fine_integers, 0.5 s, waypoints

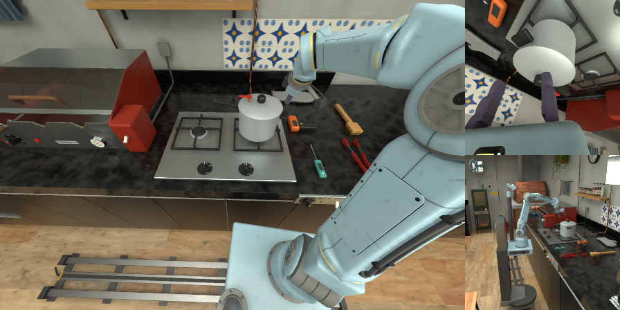R 541 63 1245, 38 5 -93, -81 50 -30, 56. Base. Head 8 52. Camera 14 195 1566, 61 9 -79, 14 -99 0
54140,6331,124498,-14001,23987,-2169,5629,0,0,0,1396,9086

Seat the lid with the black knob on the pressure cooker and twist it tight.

done
